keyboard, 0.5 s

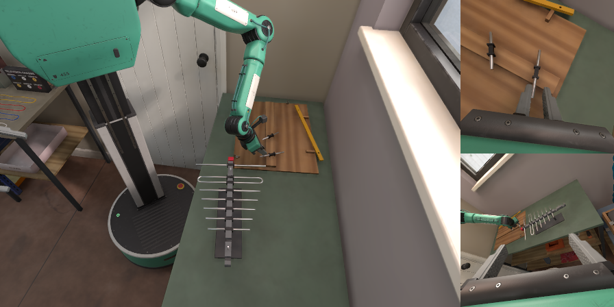R -474 437 354, 87 47 14, -8 41 -91, 110. L 145 829 738, 56 82 14, 25 0 -97, 20. Base. Camera 908, 0 76 65, 100 -1 0

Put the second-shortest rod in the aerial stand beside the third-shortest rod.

L> d1 f9 w3
